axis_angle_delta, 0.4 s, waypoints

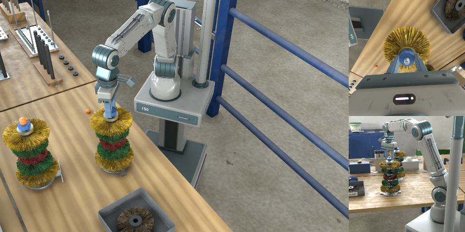R 563 -50 1088, -1 1 -100, 99 16 0, 41. Base. Camera 1478 436 1944, -73 -20 -65, -30 95 5

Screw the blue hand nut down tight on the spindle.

position: 0.0 -0.1 0.0; rotation: -0.05 0.07 -1.00 0.8; gripper: 6.0
base: 0.0 0.0 0.0
